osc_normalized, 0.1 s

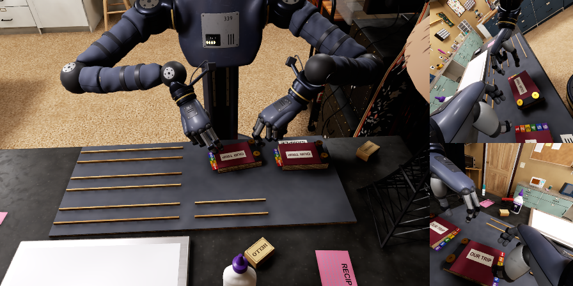R 485 -28 859, 4 43 -90, 99 13 10, 47, tips 12 16 124, 23 78 125, 6 78 125, -10 40 66, -22 40 59. L 508 122 887, 0 0 -100, -31 95 0, 42, tips 15 -19 125, 24 -76 126, 6 -76 125, -10 -40 66, -21 -39 59. Base. Camera 1180 -25 1491, -74 -1 -68, 2 100 -4

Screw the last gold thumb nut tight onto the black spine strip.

[0.015, -0.101, 0.086, 0.000, 0.000, 0.000, 0.02, 0.000, 0.000, 0.000, 0.000, 0.000, 0.000, 0.000, 0.000, 0.000, 0.000, 0.000, 0.000, 0.000, 0.000, 0.000, 0.030, 0.049, 0.059, -0.002, 0.000, 0.105, 0.13, 0.000, 0.000, 0.000, 0.000, 0.000, 0.000, 0.000, 0.000, 0.000, 0.000, 0.000, 0.000, 0.000, 0.000, 0.000, 0.000, 0.000, 0.000]
